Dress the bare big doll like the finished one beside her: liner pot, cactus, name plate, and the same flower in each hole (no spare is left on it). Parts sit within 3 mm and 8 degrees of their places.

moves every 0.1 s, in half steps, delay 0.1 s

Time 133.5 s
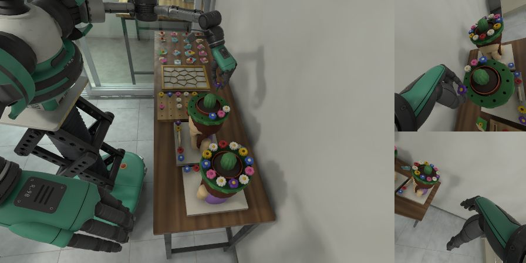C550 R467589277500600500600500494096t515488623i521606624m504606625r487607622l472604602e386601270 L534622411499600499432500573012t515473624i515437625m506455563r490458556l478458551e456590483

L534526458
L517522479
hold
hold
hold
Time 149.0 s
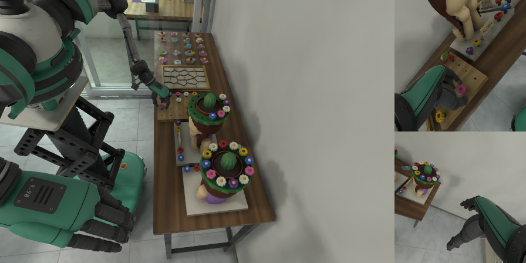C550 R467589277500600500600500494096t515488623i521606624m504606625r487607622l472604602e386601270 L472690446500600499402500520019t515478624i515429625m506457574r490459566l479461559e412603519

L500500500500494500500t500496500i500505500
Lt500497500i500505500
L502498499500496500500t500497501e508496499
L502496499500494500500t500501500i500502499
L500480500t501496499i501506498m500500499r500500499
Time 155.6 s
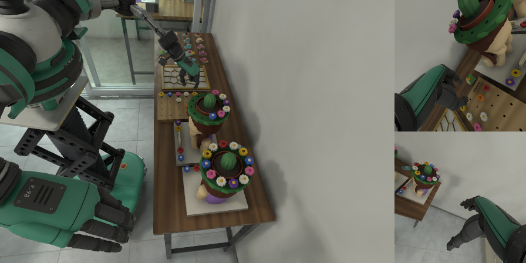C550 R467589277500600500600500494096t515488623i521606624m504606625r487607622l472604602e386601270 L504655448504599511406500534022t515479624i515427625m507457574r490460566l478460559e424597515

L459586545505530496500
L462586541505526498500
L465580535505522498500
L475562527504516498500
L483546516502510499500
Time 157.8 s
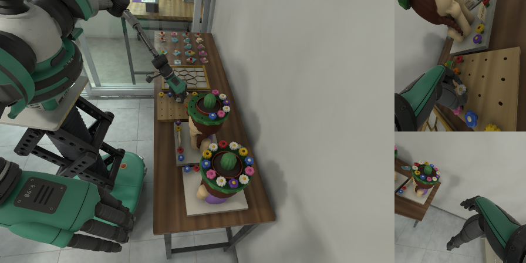C550 R467589277500600500600500494096t515488623i521606624m504606625r487607622l472604602e386601270 L493691461512598515421501562015t515474624i515431625m507457574r490460566l479461560e415600519

L502496499500506500500
L500480500t500501500i500501500
L500462500t500496499i501506498m500500499l500500499
L499444498500504500500t501491498i502511497m500500497r500500497l500500497
L500430496500508500500t501486496i502513496l501500497
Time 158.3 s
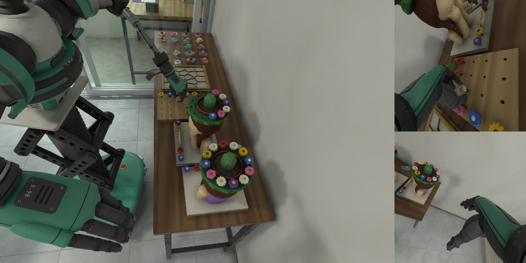C550 R467589277499600500600500494096t515488623i521606624m504606625r487607622l472604602e386601270 L493687461513598514423500564013t515474624i515435625m507457574r490460566l479461560e414598519

L502414486500518500500m500500497r500500497
L506400473500528500500t501486497m500500497r500500497l501499497
L509396461498534501500m500500497
L510398454498536501500m500500497r500500497l500500498
L511402447501538502500m500500497r500500497l500500498
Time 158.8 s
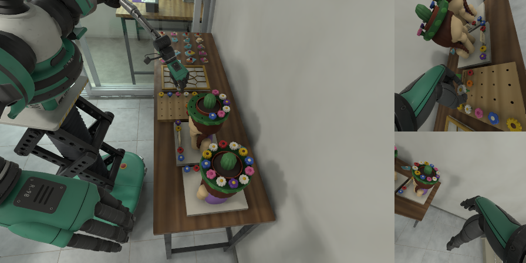C550 R467589277500600500600500494096t515488623i521606624m504606625r487607622l472604602e386601270 L494665456515598512436501577011t515472624i516436625m507456569r490460561l479460555e411591521

L512406440501538502500
L516410434498536501500m500500497r500499498l500499498
L518416428498532501500
L522422422500530500500e570494466
L524428417500526500500t502487496m500499498r499499499l500499499
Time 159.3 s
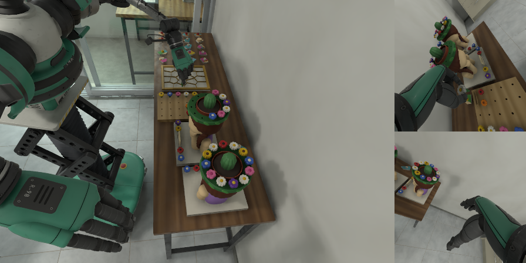C550 R467589277500600500600500494096t515488623i521606624m504606625r487607622l472604602e386601270 L497641440518598506464501593011t515472624i516436625m507456565r490459558l479460552e421591518

L529438413500522500500
L531450407500520500500
L532466405500516500500r500499499
L531484407499512498500
L526498427e552496444
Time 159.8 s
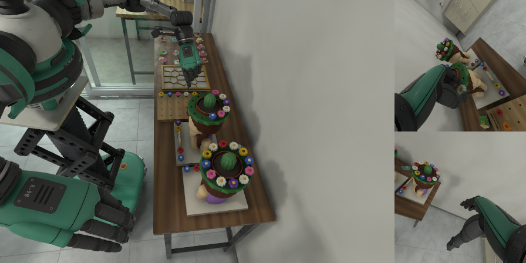C550 R467589277500600500600500494096t515488623i521606624m504606625r487607622l472604602e386601270 L504627417519598503483500599011t516472624i516436625m507455563r490458557l478459551e441590504

L519506450
L512506477500500500500
hold
hold
L498500501
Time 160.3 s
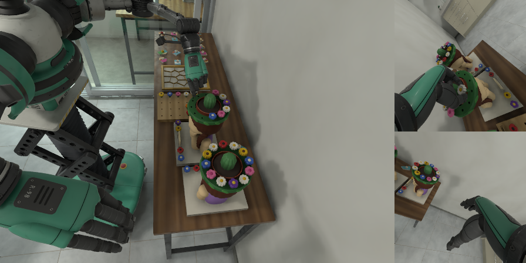C550 R467589277500600500600500494096t515488623i521606624m504606625r487607622l472604602e386601270 L508627406519598503486500599011t516472624i516436625m507455563r490458556l478459551e449589495

hold
L499504498
L500510500
L498512501
L498510501
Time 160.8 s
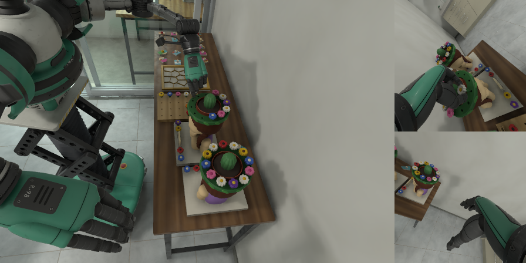C550 R467589277500600500600500494096t515488623i521606624m504606625r487607622l472604602e386601270 L508628406519598503486500599011t516472624i516436625m507455563r490458556l478459551e449590495

L500510500
L500510500
L500510500
L500510500
L500510500
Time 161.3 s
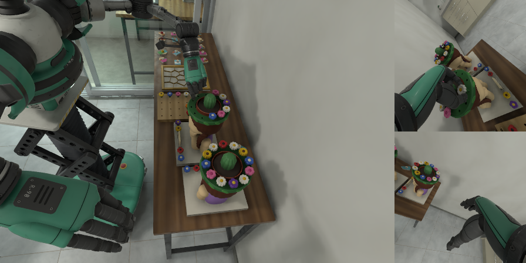C550 R467589277500600500600500494096t515488623i521606624m504606625r487607622l472604602e386601270 L508631406519598503486500599011t516472624i516436625m507455563r490458556l478459551e449591495

L498510501
L498510501
L500510500
hold
hold
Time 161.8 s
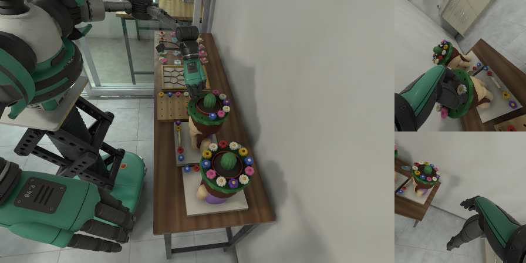C550 R467589277500600500600500494096t515488623i521606624m504606625r487607622l472604602e386601270 L508634406519598503486500599011t516472624i516436625m507455563r490458556l478459551e448592495

hold
Lt501490498i501509498r500499500
L500498500502498499500t500497499i500503499
L500500500502496499500t500501500i500499500r500501500
L498496501500494500500t500501500r500501500
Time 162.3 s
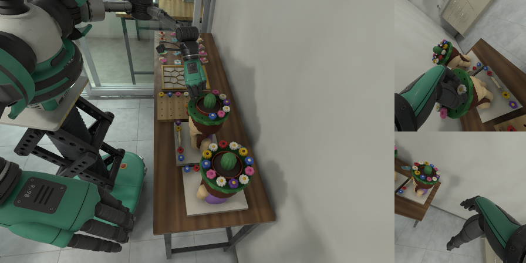C550 R467589277500600500600500494096t515488623i521606624m504606625r487607622l472604602e386601270 L508634406519598503485500599012t516472624i515435625m507455563r490457556l478459551e449592495

L499480503t500502500i500498500
L497462508500494500500t500502500i500498500
L491454528500488500500t500504500i500496500
L485460555500480500500i500496500m500501503r500501502l500501501
L485486579500474500500m500501507r500501504l500501503
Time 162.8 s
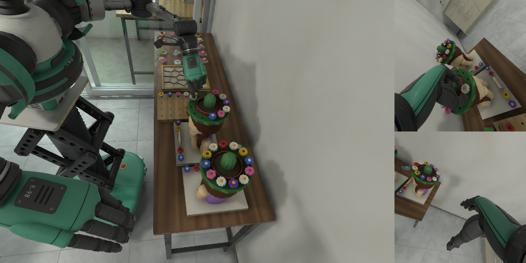C550 R467589277499600500600501494096t515488623i521606624m504606625r487607622l472604602e386601270 L507628408519598504479500598017t515476624i515432625m507455563r490458556l478459551e447590497

L485518588500470500500i500498500m500502507l501503504e439494560
L489552584500468500500m499500506r500500506l501501505
L495574572500468500500t500501500m499500505
L501590556501470502500r500500504l500500503
L503596545501472502500
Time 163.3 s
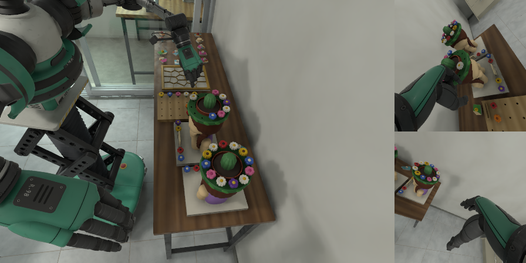C550 R467589277500600500600500494096t515488623i521606624m504606625r487607622l472604602e386601270 L505634428518598509455500589020t515478624i515428625m506457572r490459563l479461557e434590511

L505600535500474500500r500500502l500500502
L505604531500478500500
L505606522499482498500
L505606515500486500500e503528492
L505602511500490500500e510528487
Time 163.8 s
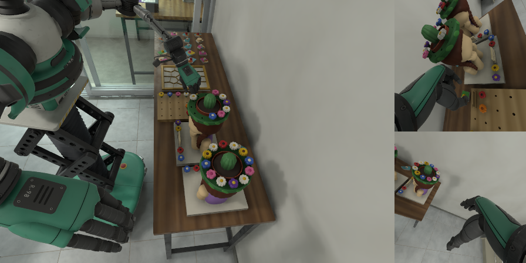C550 R467589277500600500600500494096t515488623i521606624m504606625r487607622l472604602e386601270 L506660437514598512437500577021t515479624i515428625m506457574r490459566l479461559e429597512

L505592506501492497500
L502574504
L500552500
L501526502500500500500
L500508500
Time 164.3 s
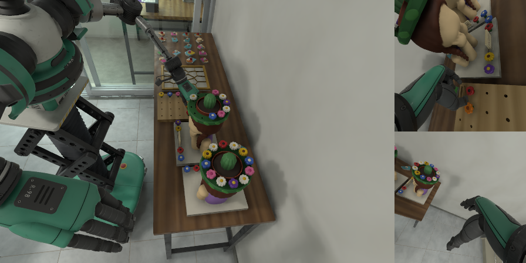C550 R467589277500600500600500494096t515488623i521606624m504606625r487607622l472604602e386601270 L507682439514598513432500573021t515479624i515428625m506457574r490459566l479461560e431604509

hold
hold
L500514500
L500530500
L500538500
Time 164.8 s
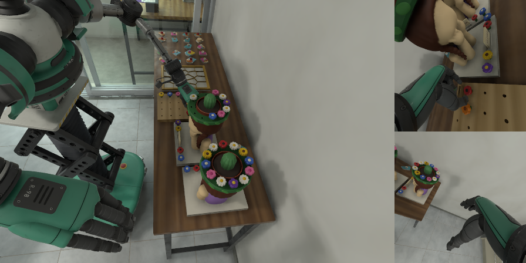C550 R467589277500600500600500494096t515488623i521606624m504606625r487607622l472604602e386601270 L507685439514598513432500573021t515479624i515428625m506457574r490459566l479461560e431605509

L500532500
L500520500
hold
hold
hold
L500498500500496500500t500496500i500504500
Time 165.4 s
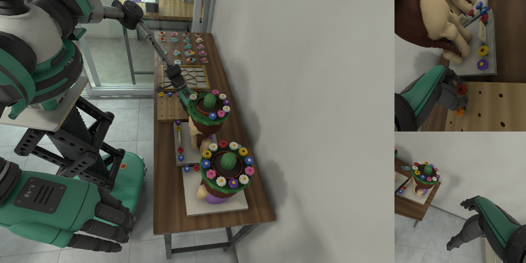C550 R467589277500600500600500494096t515488623i521606624m504606625r487607622l472604602e386601270 L507690439514598513432500573021t515479624i515428625m506457574r490459566l479461560e432608507

hold
L500500500500496500500i500504500
L500500500500494500500t500497500i500504500
L499500498500494500500t500497500i500504500
L499496498500496500500i500504500
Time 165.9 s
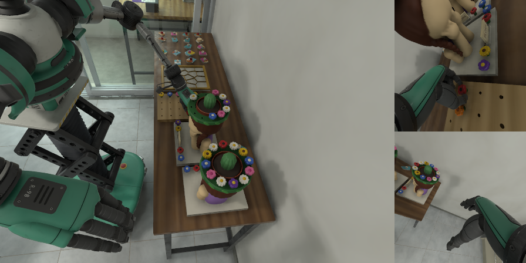C550 R467589277500600500600500494096t515488623i521606624m504606625r487607622l472604602e386601270 L507690439513598513429500570014t515474624i516433625m506457574r490459566l479461560e432608507

L500480500t500501500i500501500
L501460502500498500500t500496499i500505498m500499499r500500499l500500499
L498440501t500493499i500507498m500500497r500500497l501500497
L494426496500500500500t500494499i500505499
L489408490m500500497r500500497l501500497
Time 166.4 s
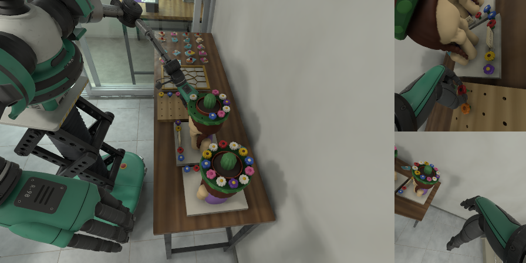C550 R467589277499600500600500494096t515488623i521606624m504606625r487607622l472604602e386601270 L507681439513598513428500569012t515473624i515435625m506457572r490459564l479461558e431606508

L483396481500502500500t501494499i501506499m500500497r500500497l500500498e496458515
L478390475t501492498i501508498m500500497l500500498
L475390469t501491498i501509498m500500497r500500497l500499498
L474392461501502502500t500489497i501510497m500500497l501499498
L476394456t501488497i502512497m500500497r500500497l500499498
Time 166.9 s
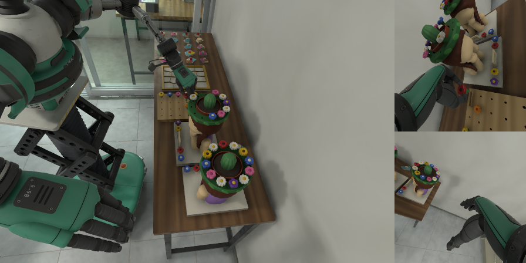C550 R467589277500600500600500494096t515488623i521606624m504606625r487607622l472604602e386601270 L502655433514598513428501570012t515472624i515435625m506457567r490460560l479460554e429597512

L479398448500504500500t501487496i502513496m500500497l500499498
L485400443m500499498r499499498
L492404433t501486497i502514496m500499498l500499499e552474464
L500412426501502502500l500499499e563472450
L515426416501504502500m500499499r500499499e570476436
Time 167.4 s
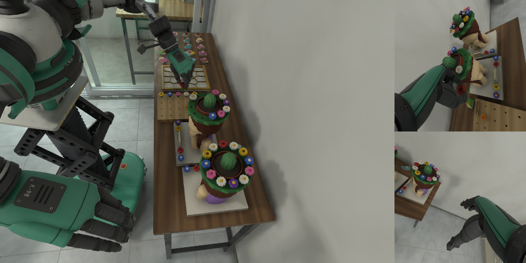C550 R467589277500600500600500494096t515488623i521606624m504606625r487607622l472604602e386601270 L497629419514598513430500571011t515472624i516435625m506456563r490459557l478459552e437591508

L530444410e568482428
L541478416
L544512428
L534536454499502498500
L519540478
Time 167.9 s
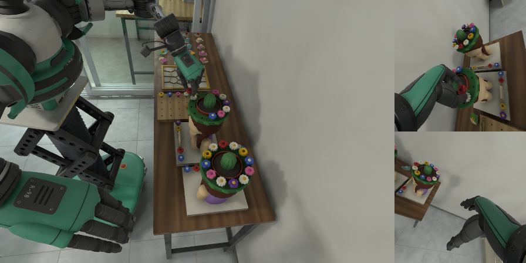C550 R467589277500600500600500494096t515488623i521606624m504606625r487607622l472604602e386601270 L506623398513598514431499573012t515472624i516435625m506455563r490458556l478458551e453588490

L507528497
hold
L501502502
hold
hold
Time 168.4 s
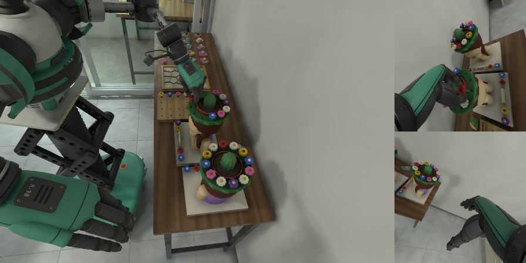C550 R467589277500600500600500494096t515488623i521606624m504606625r487607622l472604602e386601270 L507627397514598513432500573012t515472624i516435625m506455563r490458556l478458551e454591487

hold
L500502500
L500506500
L500510500
L500510500
L500510500
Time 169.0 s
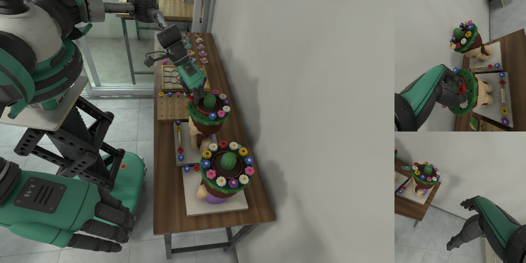C550 R467589277500600500600500494096t515488623i521606624m504606625r487607622l472604602e386601270 L507628397514598513432500573012t515472624i516435625m506455563r490458556l478458551e454591487

L500510500
L500510500
L500510500
L498510501501500502500
L498512501
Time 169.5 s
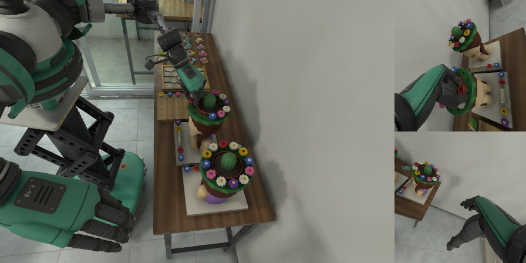C550 R467589277500600500600500494096t515488623i521606624m504606625r487607622l472604602e386601270 L508631397514598513432500573012t515472624i516435625m506455563r490458556l478458551e454592487

L500512500
L500510500
L500506500
hold
hold
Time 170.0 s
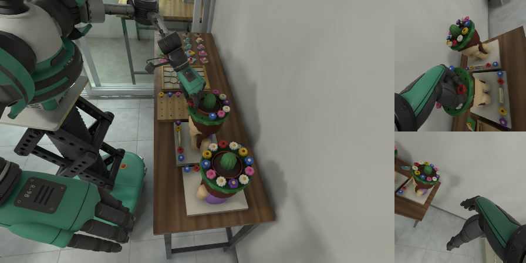C550 R467589277500600500600500494096t515488623i521606624m504606625r487607622l472604602e386601270 L507634397514598513432499573012t515472624i516435625m506455563r490458556l478458551e454594487

L500500500500498500500t501489497i501510497r500499499
L500500500500496500500t500496499i500503499r500499500
L500500500500494500500t500501500i500499500r500501500
L500496500t500501500i500499500r500501500
L499478503500496500500t500502500i500499500
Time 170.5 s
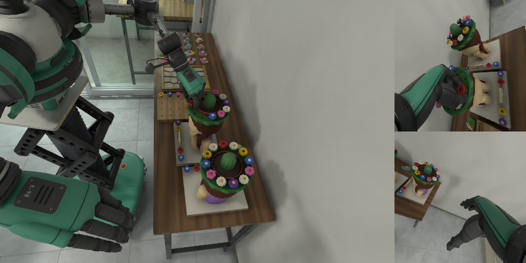C550 R467589277500600500600500494096t515488623i521606624m504606625r487607622l472604602e386601270 L507634397513598514430499572013t515473624i515434625m506455563r490458556l478458551e454594487

L500458509t500502500i500498500
L497448532t500506500i500495500m500501502r500500502l500501501e488472527
L492452561t500505500m500501505r500501504
L490472590500498500500t500503500m500500506l500502505
L488498606500496500500m500500506r500501506l500501504
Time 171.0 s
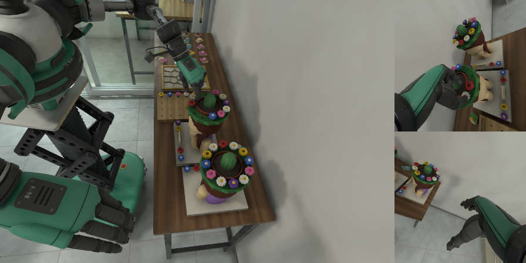C550 R467590277499600500600500494096t515488623i521606624m504606625r487607622l472604602e386601270 L507625403513598514429500570021t515478624i515429625m506456565r490459558l478459552e451589492

L491522612500496500500m500500506l501502504
L492538609500496500500m500501504r500500504l501501503
L494548604500496500500m500501503r500500502
L492554600501496502500m500500502r500500502l500500502
L492560595501494502500
